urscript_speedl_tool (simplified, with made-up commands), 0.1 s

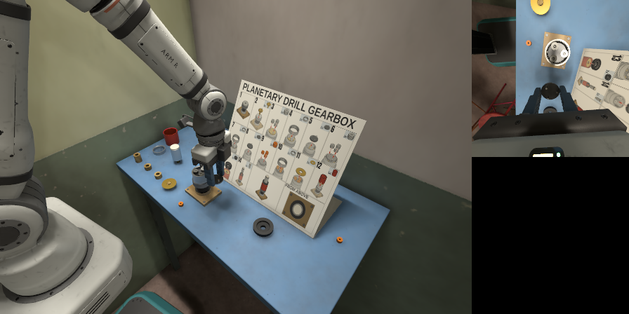R -70 470 498, 1 100 -1, 49 0 87, 37. Base. Camera 593, -2 63 78, 100 3 0

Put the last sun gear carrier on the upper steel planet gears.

speedl(in_tool([0.166, 0.036, -0.044, 0.03, 0.05, 0.49]), a=5)
rq_move(179)
set_base([0.000, 0.000, 0.00])
